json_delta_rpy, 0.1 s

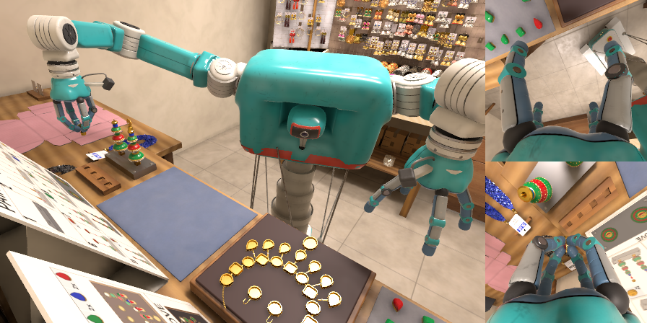R 383 -547 129, 1 0 -100, 93 -37 1, 6, tips 0 -10 123, 10 0 123, 0 10 123, -9 0 123. L 486 202 120, -1 0 -100, 0 -100 0, 126, tips 0 73 123, 73 0 123, 0 -73 123, -73 0 123. Base. Camera 893 -3 431, -83 -20 -53, -25 97 3

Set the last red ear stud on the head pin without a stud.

{"right": {"position": {"x": -4.8, "y": 2.9, "z": 9.6}, "rotation": {"roll": -0.2, "pitch": 0.1, "yaw": 11.6}, "grip": 0.00}}
